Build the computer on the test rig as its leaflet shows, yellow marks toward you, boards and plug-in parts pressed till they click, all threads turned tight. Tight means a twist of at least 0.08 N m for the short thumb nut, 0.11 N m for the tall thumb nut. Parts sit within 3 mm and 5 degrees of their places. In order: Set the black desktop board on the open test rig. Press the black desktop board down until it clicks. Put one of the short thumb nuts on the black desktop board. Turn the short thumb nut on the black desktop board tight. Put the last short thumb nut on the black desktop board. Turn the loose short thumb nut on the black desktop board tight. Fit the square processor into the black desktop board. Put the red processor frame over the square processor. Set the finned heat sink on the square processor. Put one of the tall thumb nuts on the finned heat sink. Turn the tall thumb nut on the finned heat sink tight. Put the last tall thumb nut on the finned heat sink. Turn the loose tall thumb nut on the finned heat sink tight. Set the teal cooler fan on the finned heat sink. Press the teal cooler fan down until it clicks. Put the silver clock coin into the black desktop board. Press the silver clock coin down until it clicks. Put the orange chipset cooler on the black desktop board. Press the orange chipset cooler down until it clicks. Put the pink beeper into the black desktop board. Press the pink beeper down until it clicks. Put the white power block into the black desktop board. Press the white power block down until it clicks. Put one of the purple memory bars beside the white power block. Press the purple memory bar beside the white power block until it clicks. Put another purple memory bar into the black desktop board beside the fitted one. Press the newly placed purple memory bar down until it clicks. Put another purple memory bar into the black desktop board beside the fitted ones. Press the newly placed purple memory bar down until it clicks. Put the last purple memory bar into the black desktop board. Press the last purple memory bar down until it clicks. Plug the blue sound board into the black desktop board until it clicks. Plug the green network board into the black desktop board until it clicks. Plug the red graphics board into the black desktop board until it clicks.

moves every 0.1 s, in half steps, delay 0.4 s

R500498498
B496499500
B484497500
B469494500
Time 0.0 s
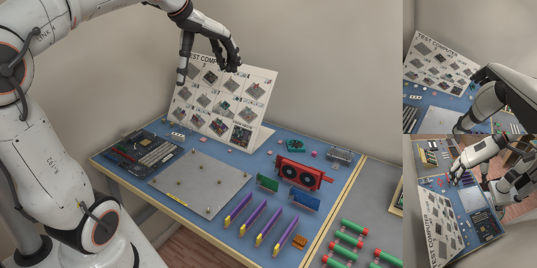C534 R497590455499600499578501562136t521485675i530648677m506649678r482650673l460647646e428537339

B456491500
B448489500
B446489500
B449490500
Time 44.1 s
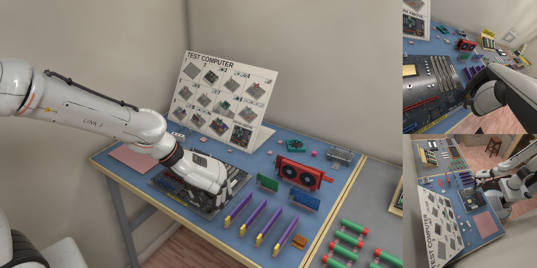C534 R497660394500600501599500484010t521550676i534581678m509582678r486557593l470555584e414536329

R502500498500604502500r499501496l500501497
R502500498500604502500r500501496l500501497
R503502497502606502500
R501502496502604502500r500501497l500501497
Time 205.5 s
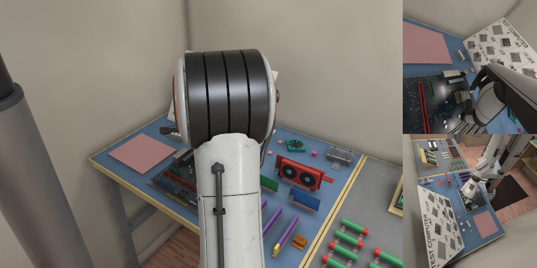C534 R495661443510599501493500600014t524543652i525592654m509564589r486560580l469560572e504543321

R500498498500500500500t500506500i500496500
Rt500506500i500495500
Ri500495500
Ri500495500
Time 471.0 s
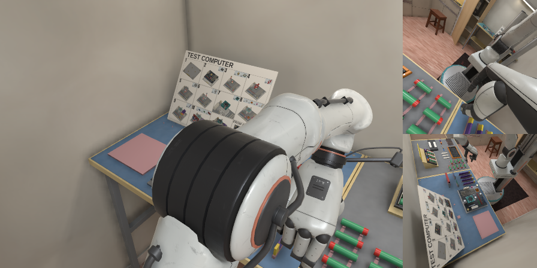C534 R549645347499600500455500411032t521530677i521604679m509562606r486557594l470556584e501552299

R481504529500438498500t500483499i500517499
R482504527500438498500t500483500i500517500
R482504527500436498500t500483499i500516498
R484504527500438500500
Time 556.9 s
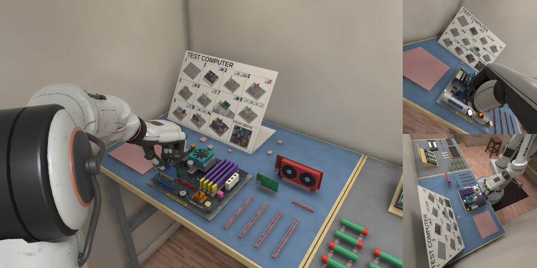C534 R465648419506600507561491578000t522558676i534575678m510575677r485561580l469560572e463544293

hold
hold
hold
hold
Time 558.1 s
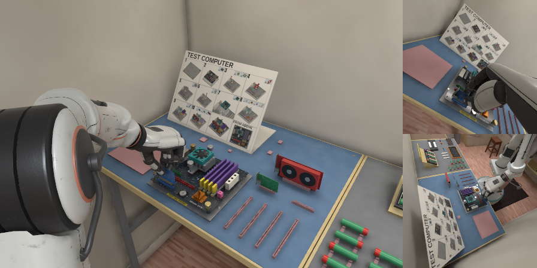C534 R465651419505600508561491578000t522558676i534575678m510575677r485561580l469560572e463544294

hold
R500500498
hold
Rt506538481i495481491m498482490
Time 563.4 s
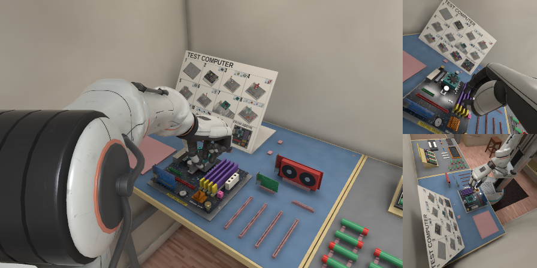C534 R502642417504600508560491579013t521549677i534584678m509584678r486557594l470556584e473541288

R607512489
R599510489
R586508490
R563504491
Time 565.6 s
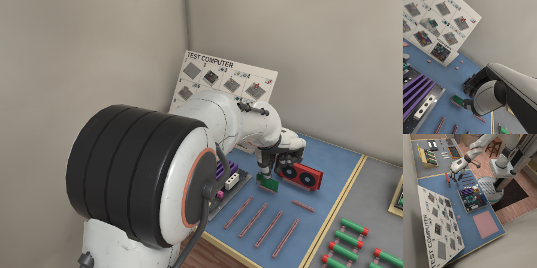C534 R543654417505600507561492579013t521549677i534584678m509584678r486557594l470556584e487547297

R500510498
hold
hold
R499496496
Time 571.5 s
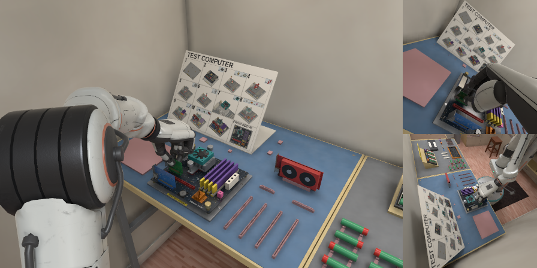C534 R471654434505600507562491578000t522559676i535575677m510575677r486561580l468560572e464550306

R501514494t506543478
R502522492i495480491m501480489
R504530491
R505536489498502502500
R505542489
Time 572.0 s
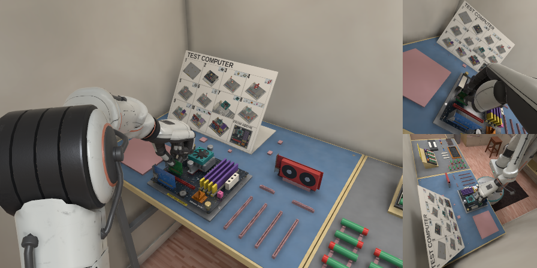C534 R471654434505600508562491578000t520559675i533575677m506575677r486561580l468560572e464550306

R505542489
hold
hold
R504526491
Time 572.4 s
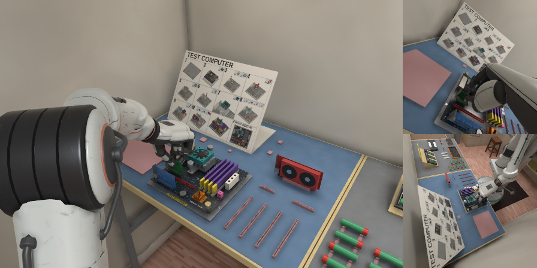C534 R471655434504599509562490578000t520559675i533575677m503575677r486561580l468560572e464550306

R503512495
R503502497
R503494497
R501492496
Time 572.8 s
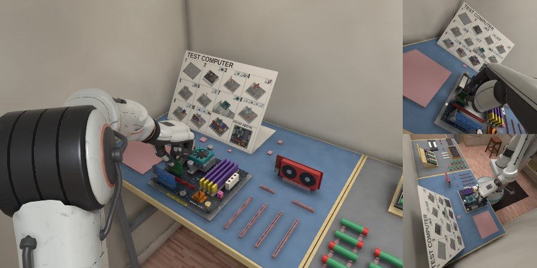C534 R471655434504599509562490578000t520559675i533575677m503575677r486561580l468560572e464550306

hold
hold
R501496496t503523491i498489496m503488494
R500498498t499500500i500499500m500499500
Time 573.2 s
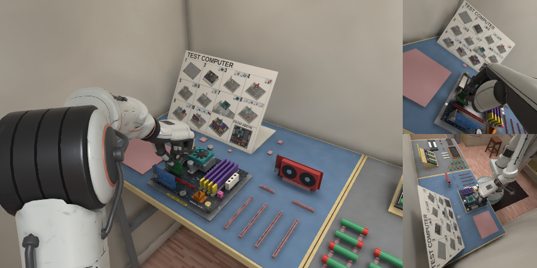C534 R471655434504600507562492578000t520559675i533575677m503575677r486561580l468560572e464551306

Rt500499500i500501500m499501500
R498496498t500499500i500502500m499502500
R498482498t500499499i500502499m499502499
R500466498t500498499i500502499m499502499
R500462498t501494500i500505500m502505500r500497504l501497503
R500470498i500504501m503505501r500496505l500498504
R500484498t501496501m505503501r500497509l501497508
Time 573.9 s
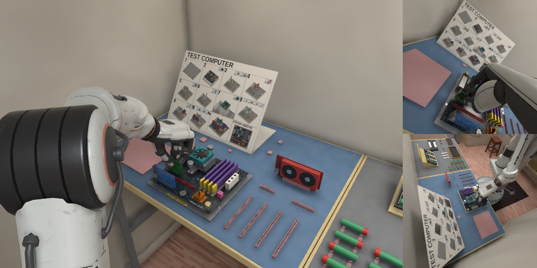C534 R471654434504600507562492578000t520556676i534578678m503578678r486561580l468560572e464550306

Rr500499507l501499505
Rm503500500r500500506
Rr500500503l501500502
R500496498t500497500i500503500m501503500r500500503l500500502
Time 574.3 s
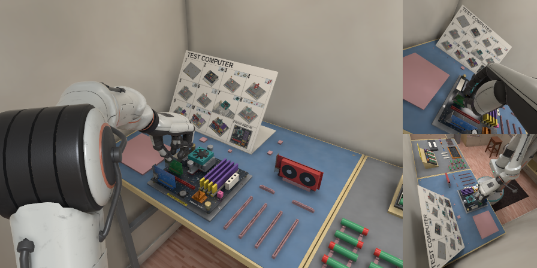C534 R471647434504600507562492578010t521551676i534582678m505583678r486558584l468557576e464549304

R501480496t500492500i500509500m500508500r500500503l500500502
R505464495i500508500r500500502l500500502
R530460492l501500502
R559468490
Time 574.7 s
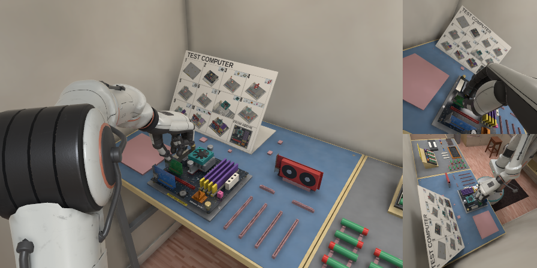C534 R471647434504600507562492578012t521550676i534583678m509583678r486557592l470556581e464549304

R585482486498500502500l501499501
R598492484
R606500482498500502500
R604500482
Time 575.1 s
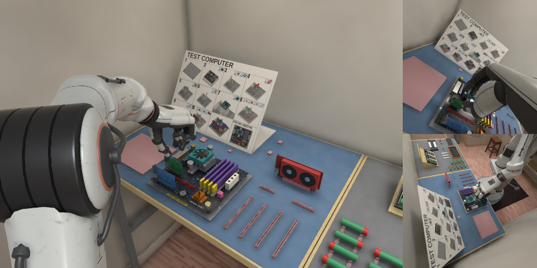C534 R473641433504600508562491578027t521542676i534591678m509590678r486557594l469556583e465548301

R604500484498500500500
R604500484498500502500
R602502483498502502500
R602502481498502500500
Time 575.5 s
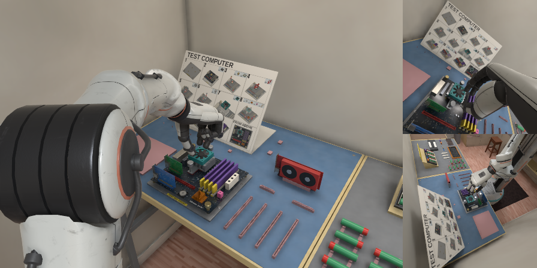C534 R496640430503600505562494578028t521542676i534591678m509591678r486557594l470555584e473546299

R604502482498500500500
R606500482498500500500
R602500483498500500500
R602500483
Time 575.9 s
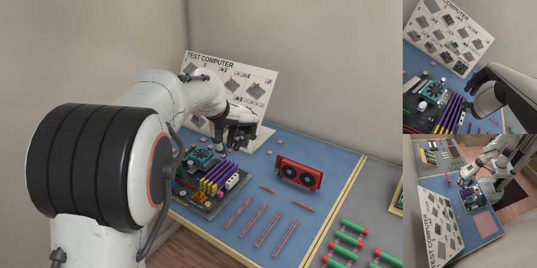C534 R519640427501600503562497578028t521542676i534591678m509591678r486557594l470555584e481547300

R604500482500502500500
R600500481500502502500
R590500483
R579500486500500500500
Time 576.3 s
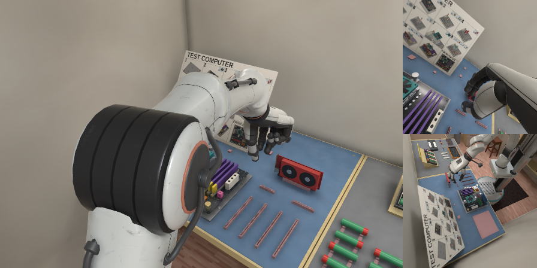C534 R542641425500600501561499579028t521542676i534591678m509591678r486557594l470555584e489550302

R557500490
R536500494500500498500
R517496496
hold
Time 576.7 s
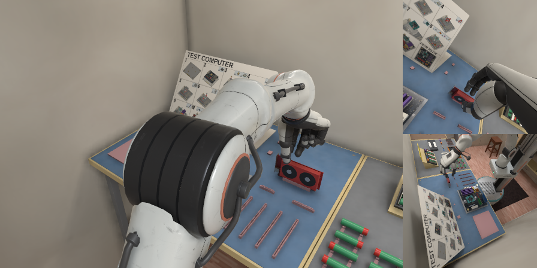C534 R562642422499600500562501579028t521542676i534591678m509591678r486557594l470555584e498555305

hold
R498498498
hold
hold
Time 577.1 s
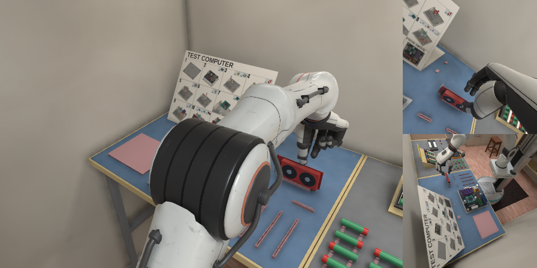C534 R570642421499600500562501579028t521542676i534591678m509591678r486557594l470555584e500556305

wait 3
R489508506
R477520513
R479530512
R489534504500502500500
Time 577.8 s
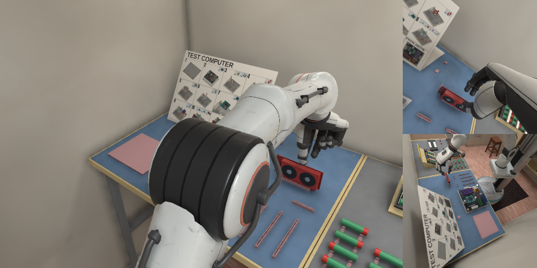C534 R570642421499600500562500579028t521542676i534591678m509591678r486557594l470555584e500556305

R496534499
R498530498500500500500
R498526498
R498522498
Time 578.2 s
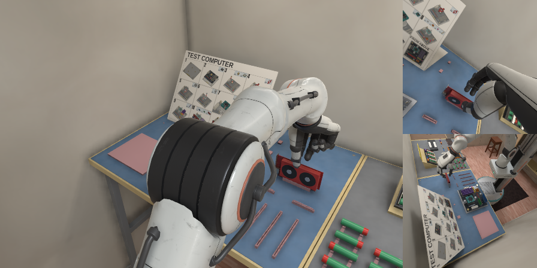C534 R566648423499600500562501578028t521542676i534591678m509591678r486557594l470555584e500558308

R500510498
hold
hold
hold
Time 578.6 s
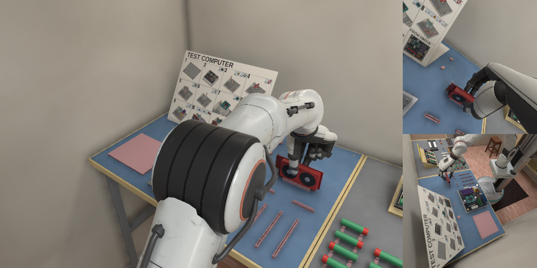C534 R566655424499600499562501578028t521542676i534591678m509591678r486557594l470555584e500559309

hold
Rt500502500i500497500m500497500
Rt500504500i500495500m500495500
Rt500504500i500495500m500495500
Rt500504500i500495500m500495500
Rt500504500i500495500m500495500
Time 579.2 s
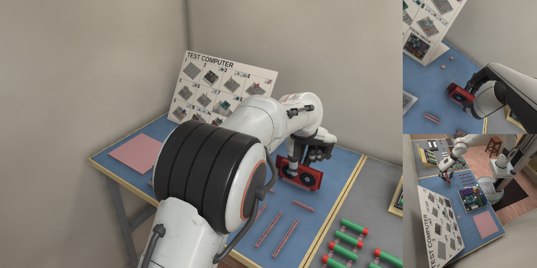C534 R566655424499600499562501578027t521542676i534590678m509590678r486557594l470555584e500559309

Ri500495500m500495500
R498498498t500499500i500494500m500500499
Rt501512496i499494498m500494497r500500498l500500499
Rt503527491i497489495m499488494r500500496l500500497
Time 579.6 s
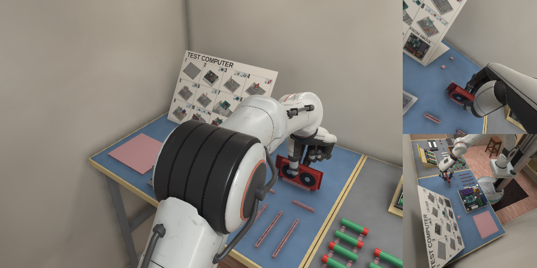C534 R566655424499600499562501578015t521547676i534584678m509584678r486557594l470555584e500559309

Rt504537485i496484492m499483492r500500496l501501496
Rr500500496l501501496
Ri497483493r500500496l501501496
Rt504534486m499483492r500500496l501501497
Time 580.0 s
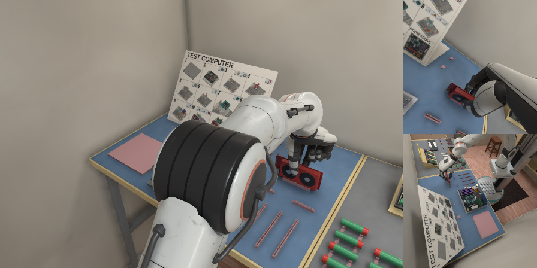C534 R566655424499600500562501578012t521549676i534581678m509582677r486557592l470555583e500559309

Rr500501496l500501497
Rr500501496l500501497
hold
Rr499501496l500501497
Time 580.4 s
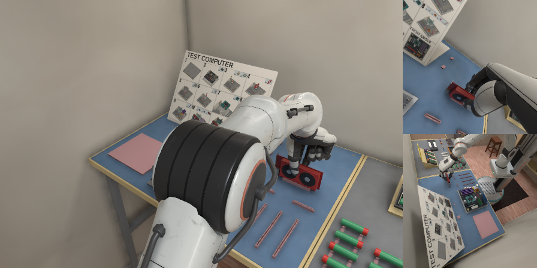C534 R566655424499600499562501578010t521550676i534582678m509582677r486557587l470557578e500559309

R500494498
R500478498
R498458498r500502499l500501499
R497434497
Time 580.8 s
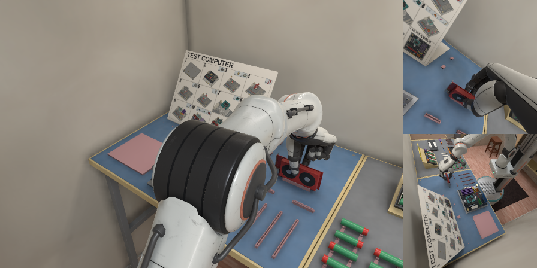C534 R566655424499600499562501578010t521550676i534582678m509582677r486558582l470558574e500559309

R495416497
R489400495r499502499
R480392496
R468392495
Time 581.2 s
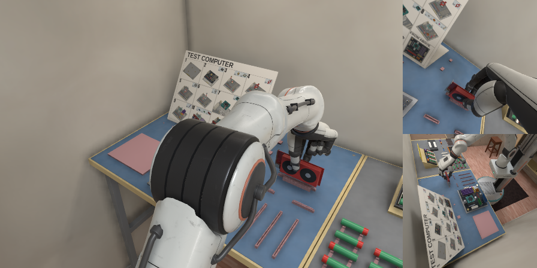C534 R565648424499600500562501578010t521550676i534582678m509582677r486560580l469559573e499557307

R456398495
R440408495
R424422494
R410444493
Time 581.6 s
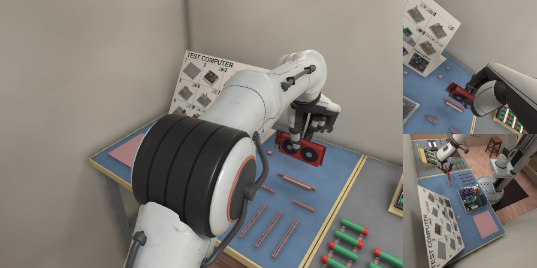C534 R562629423499600500562500578010t521550676i534582678m509582677r485561580l469560572e497554304

R399464492
R391480493
R390492490500498500500
R391498491
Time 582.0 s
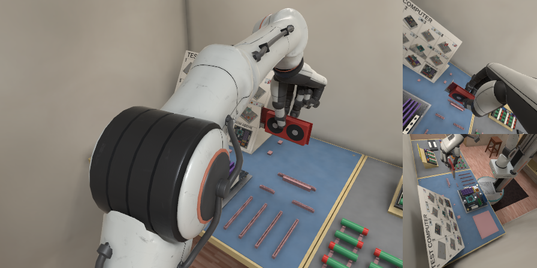C534 R545609422500600500562500578010t521550676i534582678m509582677r485561580l469560572e488547298

R389498492
R388496496
R390496496
R392498499500500502500
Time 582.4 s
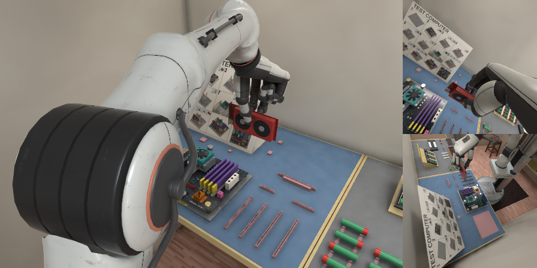C534 R522607420500600501562499579010t521550676i534582678m509582677r485561580l469560572e479543290

R391500503
R396510508
R404524510
R428558509
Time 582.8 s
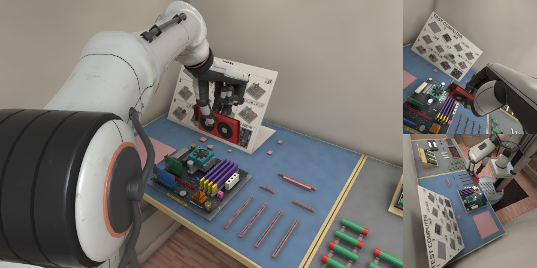C534 R501607420501600501562499578010t521550676i534582678m509582677r485561580l469560572e474541287

R454588506
R477604503
R488604499
R497596497
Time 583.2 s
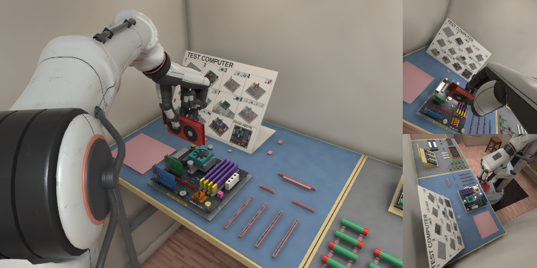C534 R477614422501600500562499578010t521550676i534582678m509582677r485561580l469560572e468542289

R498582498
R500560498
R500538498
R501516496
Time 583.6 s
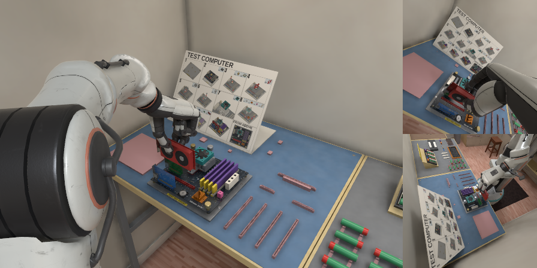C534 R474636422500600500562500578010t521550676i534581678m509582677r485561580l469560572e467544294

hold
hold
hold
hold
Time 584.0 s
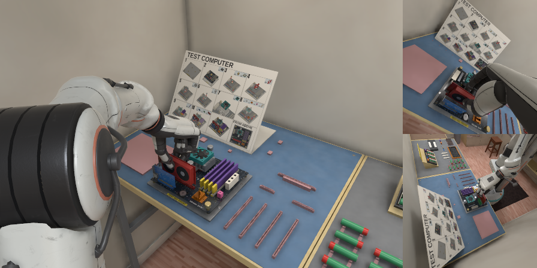C534 R474646422500600500562500578010t521550676i534581678m509582677r485561580l469560572e466545296

hold
R500496500
R502496500
hold
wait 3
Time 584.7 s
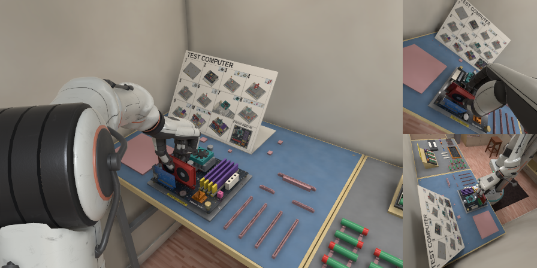C534 R474646422500600500562500578010t521550676i534581678m509582677r485561580l469560572e466545297

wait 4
R499500496501500496500
R497506495502500492500
R497512497
R498514498
R501508496
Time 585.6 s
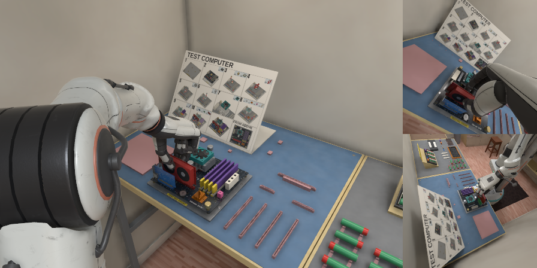C534 R474646422500600500562499578010t521550676i534581678m509582677r485561580l469560572e466545297

R498504498
hold
hold
Rt506534486
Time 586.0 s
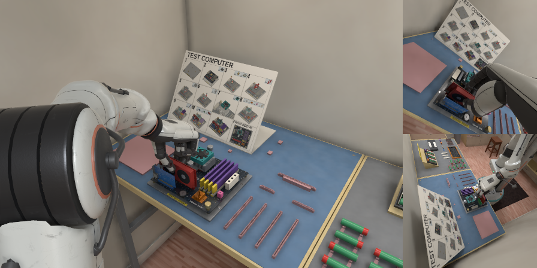C534 R474649422504600501562497578010t521550676i534581677m509582677r485561580l469560572e466545297

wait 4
R498496498
R498490498
hold
R500492498
hold
hold
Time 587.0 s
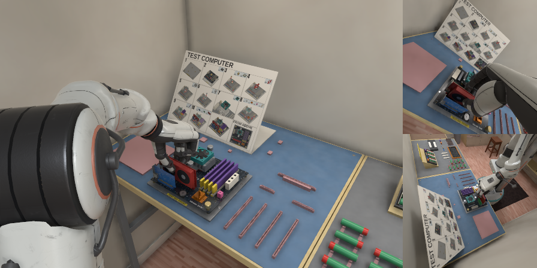C534 R474648422503600501562497578010t522550676i534581677m509582677r485561580l469560572e466545297

hold
hold
hold
hold
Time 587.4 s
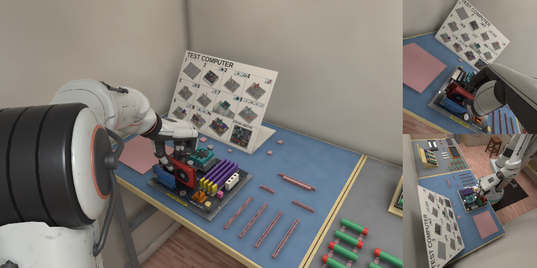C534 R474648422503600501562497578010t522550676i534581677m509581677r485561580l469560572e466545297

hold
R500502498498498498500
R502506498
R502508498
R500508498
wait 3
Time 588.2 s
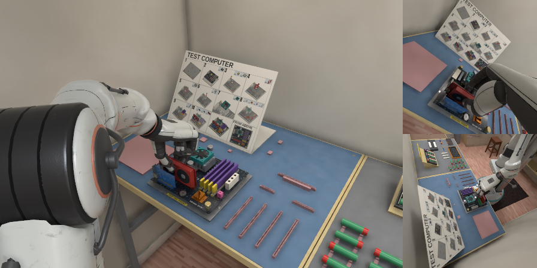C534 R474649422505600500561497579010t522550676i534581677m509581677r485561580l469560572e466545297

Rt506542481i496480492m498480490
R500502498t506544480i496479492m498479490
R503508497t506544479i496479491
R503514495i496478491
R504522493
R504530491
R505536489
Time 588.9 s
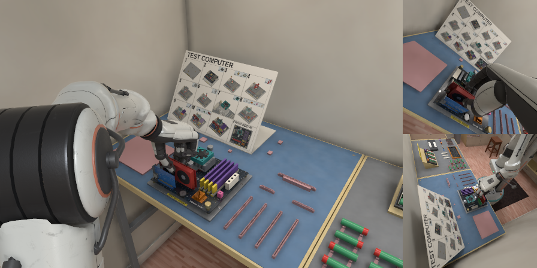C534 R474649422504600501561497579010t522550676i534581678m509581678r485561580l469560572e466546298

R506542489
hold
R506540489496500501500
hold
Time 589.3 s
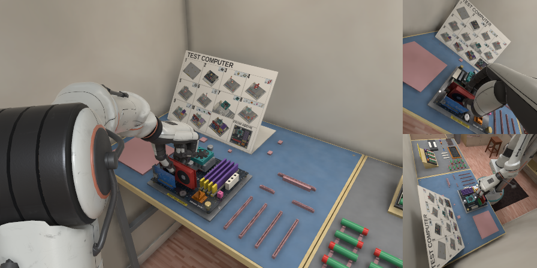C534 R474650422504600502561496579010t522550676i534581678m509581677r485561580l469560572e466545297

hold
R504526493
R503512495
R503502497
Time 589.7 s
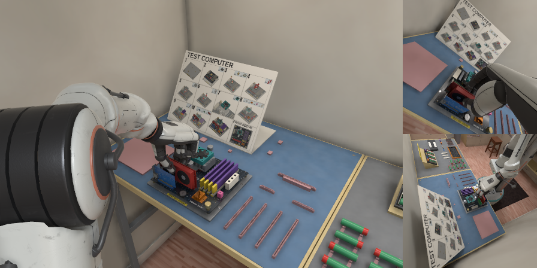C534 R474650422504600502561496579009t522551675i534581678m509581677r485561580l469560572e466545297

R500494498
R500492498t505544480m498478489
hold
hold
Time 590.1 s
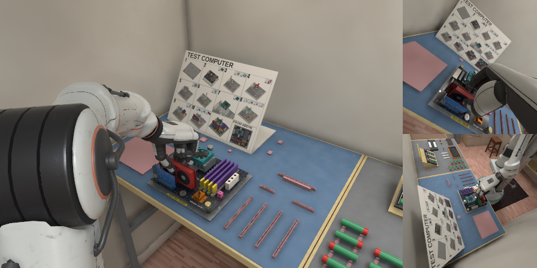C534 R474650422504600501561497579010t522550676i534581678m509581678r485561580l469560572e466546297

hold
R500496498t504534486i496483493m501484491
R500498498t501512496i499494498m501494497
Rt500499500i500501500m500501500
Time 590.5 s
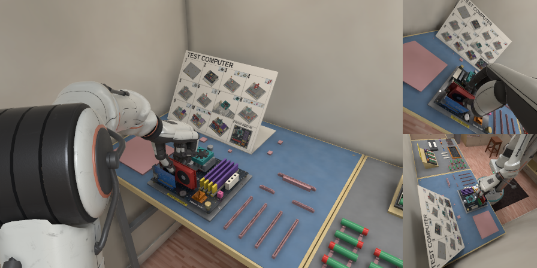C534 R474650422504600500561497579010t521550676i534581678m506581678r485561580l469560572e466546298

R500494498t500499500i501501500
R500480498t500499500i500502500m499502500
R500462498t500499500i500502500m500502500
R500456498t500496500i500505500m500505500r500499502l500499502
R500464498t500496500m502505500r500500505l500500504
R500480498t500497500r500498505l500499505
